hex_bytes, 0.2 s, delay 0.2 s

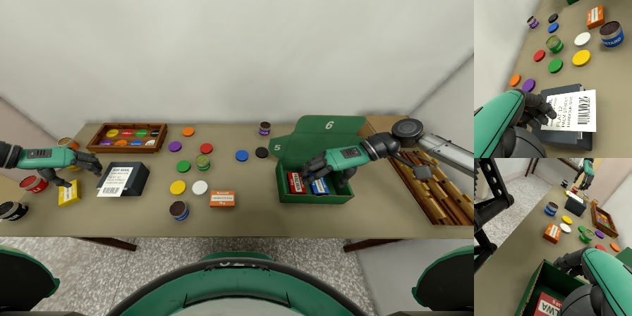R 269 438 234, -15 98 -14, -99 -14 5, 96, tips 15 -12 123, 21 106 124, 4 106 125, -12 107 122, -28 105 102. L -485 434 248, -1 100 0, -85 -1 -53, 66, tips 15 -6 125, 21 -87 126, 4 -88 126, -12 -88 121, -27 -90 109. Base. Head 0 49. Camera 1345, 0 80 60, 100 0 0

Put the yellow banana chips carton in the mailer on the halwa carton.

8008008008008008000008008008008008008008008008008008008008008008008008008008008008004DF8008008008008008008008008008008008008008008007F59DE800800800
